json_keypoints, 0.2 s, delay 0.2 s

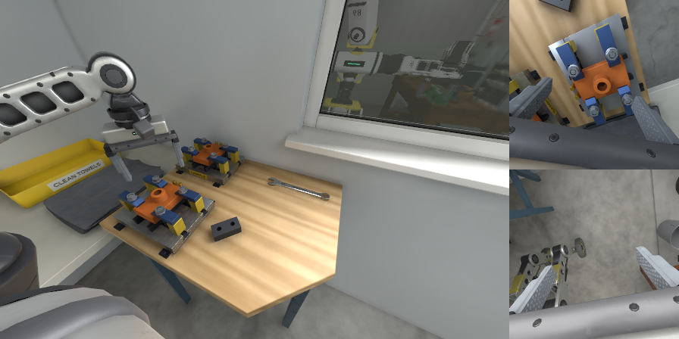R 269 -419 206, 0 0 -100, -7 -100 0, 110. L 316 406 198, 0 0 -100, -82 58 0, 110. Base. Camera 118 37 455, 71 34 -61, 43 -90 0
{"right": {"points": [268.9, -419.3, 325.6, 274.1, -354.3, 205.7, 264.4, -483.9, 205.5]}, "left": {"points": [315.6, 405.1, 317.8, 262.6, 443.1, 198.0, 368.7, 368.0, 197.7]}, "base": [0.0, 0.0, 0.000]}

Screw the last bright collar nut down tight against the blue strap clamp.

{"right": {"points": [268.8, -419.4, 325.6, 274.0, -354.3, 205.8, 264.3, -483.9, 205.4]}, "left": {"points": [327.0, 381.5, 332.2, 273.9, 418.4, 212.0, 381.2, 345.1, 212.4]}, "base": [-0.2, 0.0, 0.000]}
